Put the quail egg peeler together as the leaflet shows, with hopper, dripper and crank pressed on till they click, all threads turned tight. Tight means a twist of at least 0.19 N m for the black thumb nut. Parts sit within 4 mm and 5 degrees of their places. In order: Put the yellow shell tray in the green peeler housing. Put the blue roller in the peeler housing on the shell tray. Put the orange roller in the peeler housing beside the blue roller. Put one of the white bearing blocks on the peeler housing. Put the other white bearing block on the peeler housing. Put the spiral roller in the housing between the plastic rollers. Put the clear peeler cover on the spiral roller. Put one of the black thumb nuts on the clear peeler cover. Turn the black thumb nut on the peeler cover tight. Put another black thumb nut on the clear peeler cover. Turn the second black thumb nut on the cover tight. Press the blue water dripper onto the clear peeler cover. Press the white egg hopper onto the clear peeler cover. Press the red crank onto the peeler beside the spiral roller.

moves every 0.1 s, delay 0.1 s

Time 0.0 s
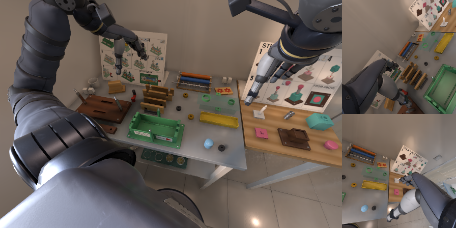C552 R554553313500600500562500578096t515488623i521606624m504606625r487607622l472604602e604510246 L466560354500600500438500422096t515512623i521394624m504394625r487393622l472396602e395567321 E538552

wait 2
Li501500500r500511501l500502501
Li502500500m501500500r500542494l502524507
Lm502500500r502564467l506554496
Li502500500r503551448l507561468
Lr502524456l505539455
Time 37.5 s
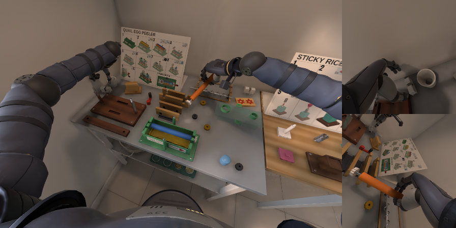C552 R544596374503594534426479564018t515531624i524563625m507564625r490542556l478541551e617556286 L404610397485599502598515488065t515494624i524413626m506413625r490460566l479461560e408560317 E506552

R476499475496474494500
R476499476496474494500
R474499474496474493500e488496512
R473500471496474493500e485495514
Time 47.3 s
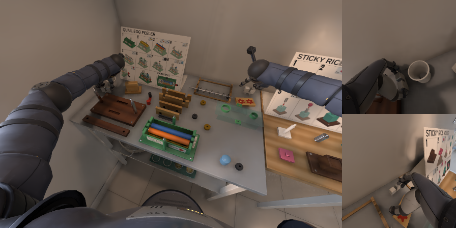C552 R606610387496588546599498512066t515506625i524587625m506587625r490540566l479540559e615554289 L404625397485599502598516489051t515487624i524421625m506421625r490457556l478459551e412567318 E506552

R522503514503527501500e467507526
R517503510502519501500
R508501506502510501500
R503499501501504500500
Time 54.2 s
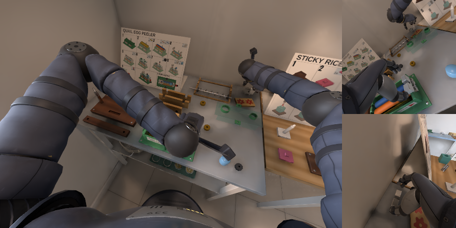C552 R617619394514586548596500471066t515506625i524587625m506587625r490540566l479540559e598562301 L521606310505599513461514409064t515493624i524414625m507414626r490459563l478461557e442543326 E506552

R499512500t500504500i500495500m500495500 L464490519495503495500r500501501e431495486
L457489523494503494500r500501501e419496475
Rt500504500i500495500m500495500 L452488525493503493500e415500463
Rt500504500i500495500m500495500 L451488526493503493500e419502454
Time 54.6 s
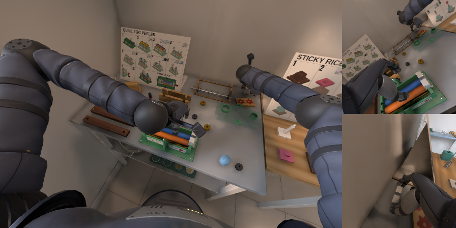C552 R616625394514586548596500471060t515509625i524584625m506583625r490540566l479540559e597565301 L507599318513599505459510409064t515493624i524414625m507414626r490459565l478461559e414540320 E506552

Rt500504500i500495500m500495500 L451489526494503493500e429502448
Rt500504500i500495500m500495500 L451489527494504493500
Rt500503500i499499500m500499500 L452488528493504493500
Rt500512499i499496500m500496499r500500498l500500499 L452488527493503493500
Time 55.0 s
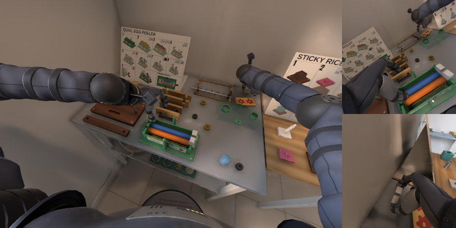C552 R617625394515586548596500470053t515511625i524579625m506579626r490540566l479540559e597564301 L486594329523597495455506411064t515493624i524414625m507414626r490460566l478461559e384541298 E506552

Rt501520497i499492499m500492498r500500497l500500497 L451489527494503493500
Rt501522496i499490498m500490497 L452489526494504493500
Rt502523496i499487498m500487497r500500497 L457490523494504494500
Rr500500497l501501498 L468493517495503496500
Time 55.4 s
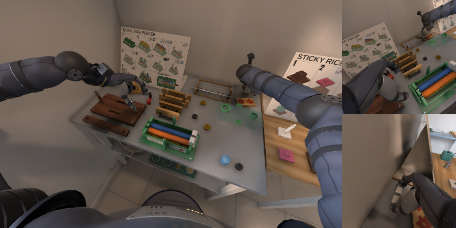C552 R617625394515586548596500471051t515513624i524579625m506579625r490540563l479540557e597564301 L465589341533593484451502413064t515493624i524414625m507414626r490460566l478461559e371545281 E506552

Rl501501498 L480495511497502497500
Rt501523496r500500497l501501498 L490498505
Rl500500498 L497499502
Rr500501497l500500498 L500500500
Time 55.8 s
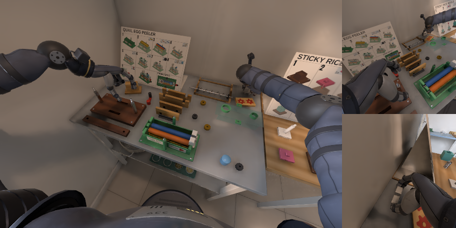C552 R617625394515586548596500471050t515513624i524579625m506579625r490540560l479541554e597564301 L455586346537590478448500414064t515493624i524414625m507414626r490460566l478461559e370546278 E506552

R500500500
Rr500501498l500501498
hold
R500495500
R500485500r499501499
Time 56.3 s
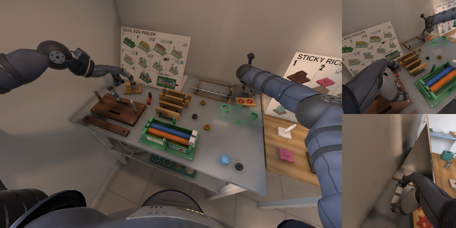C552 R617625394515586548596500471050t515513624i524579625m506579625r490541557l479541552e597564301 L455586346537591478448500414064t515493624i524414625m507414626r490460566l478461559e370546278 E506552

R498478498
R493478495499498500500
R484482492499495500500r500502499
R473485488500492500500e517487489
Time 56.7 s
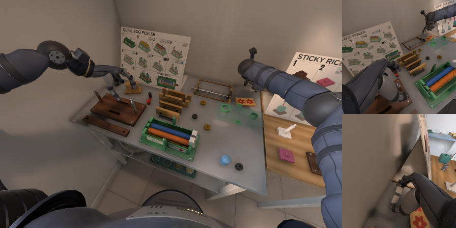C552 R615617393514587548596500472050t515513624i524579625m506579625r490542556l478542551e600561300 L455586346537591478448500414064t515493624i524414625m507414626r490460566l478461559e370546278 E506552

R465488483500489500500e517488490
R458489479500487500500e517490488
R454491477500485500500e514494490
R453492477500485500500e511496491
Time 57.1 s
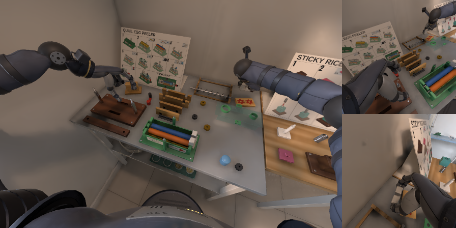C552 R601612386507586550599500487050t515513624i524579625m506579625r490543556l478542551e607557296 L455587346537591478448500414064t515493624i524414625m507414626r490460566l478461559e370546278 E506552

R453492477500485500500e507494495
R453493477499485501500 Le501499501
R453494477499485501500
R452492478500485500500
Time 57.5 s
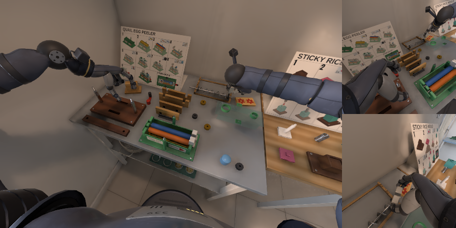C552 R580608376496587550600500509050t515513624i524579625m506579625r490543556l478542551e611553293 L455587346536590478448500414064t515493624i524414625m507414626r490460566l478461559e370546278 E506552

R452494477500485500500
R452493478499485500500
R453493478499485500500
R453493478500485500500e491496508
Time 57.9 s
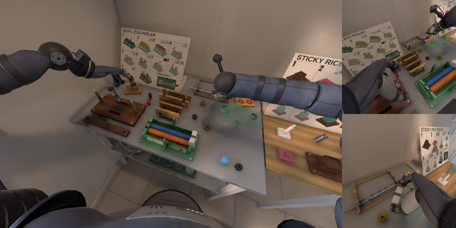C552 R559606367485587548595500531050t515513624i524579625m506579625r490543556l478542551e609553294 L455587346537591478448500414064t515493624i524414625m507414626r490460566l478461559e370546278 E506552

R453493478500485501500e486496510
R453493478500485501500e484497511
R453492478500485500500e483495512
R453493478500485500500e480497513
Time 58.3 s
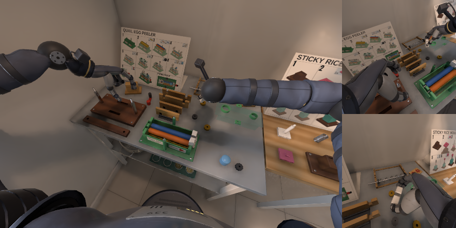C552 R538603357475586543586500551050t515513624i524579625m506579625r490543556l478542551e604552299 L455587346537591478448500414064t515493624i524414625m507414626r490460566l478461559e370546278 E506552

R453492478499485500500e478497513
R453493478499485500500e475496513
R453494478500485500500e474497513
R453496478500485501500e472501512
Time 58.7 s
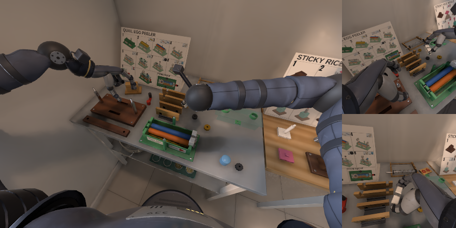C552 R517599347466587536573500569050t515513624i524579625m506579625r490543556l478542551e594550304 L455587346537591478448500414064t515493624i524414625m507414626r490460566l478461559e370546278 E506552

R453500478500485501500e471502512
R453506478500486500500e469503512
R453511478500485500500e469506510
R454513479500485500500e469509508
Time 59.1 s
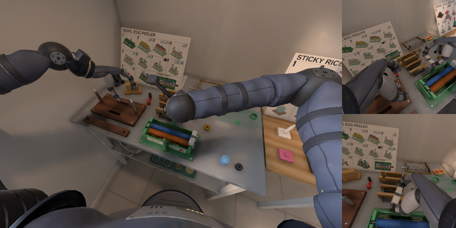C552 R496600338459587528556500583050t515513624i524579625m506579625r490543556l478542551e581550310 L455587346536591478448500414064t515493624i524414625m507414626r490460566l478461559e370546278 E506552

R459513481500486500500e472509506
R467512484500489501500e477507504
R477510489500494501500
R489505495500497500500
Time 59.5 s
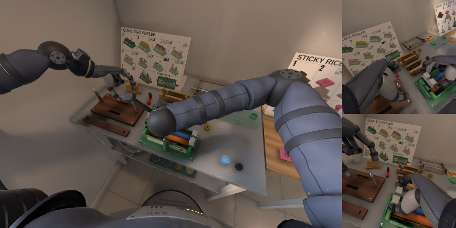C552 R479605329454587519538500592050t515513624i524579625m506579625r490543556l478542551e569554312 L455587346537591478448500414064t515493624i524414625m507414626r490460566l478461559e370546278 E506552

R496501499
hold
hold
hold
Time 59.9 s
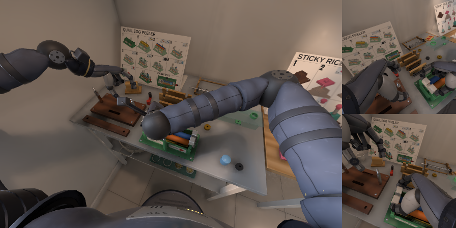C552 R475606328454587518536500593050t515513624i524579625m506579625r490543556l478542551e566554313 L455586346537591478448500414064t515493624i524414625m507414626r490460566l478461559e370546278 E506552

R501506499499500501500
R502511499499499501500
R502512500500499501500
R501510500
